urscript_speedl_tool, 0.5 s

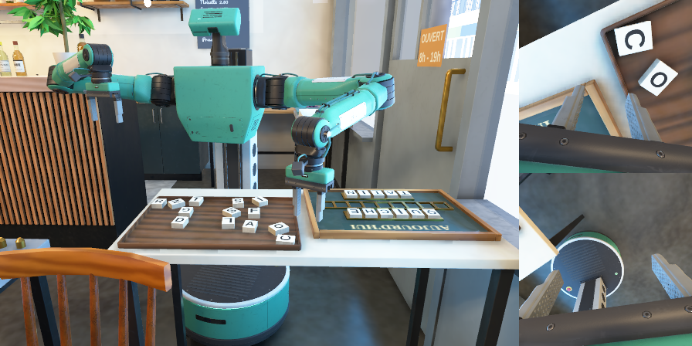R -533 175 1215, 0 100 0, -90 0 43, 110. L 121 361 812, 0 100 0, -82 1 57, 51. Base. Camera 429, 0 30 95, 100 1 0

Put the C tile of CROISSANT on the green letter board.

speedl(in_tool([0.000, 0.001, 0.000, 0.00, 0.00, 0.00]), a=5) # right
rq_move(0) # right
speedl(in_tool([0.121, 0.046, 0.029, 0.00, 0.00, -0.72]), a=5) # left
rq_move(137) # left
set_base([0.000, 0.000, 0.000])
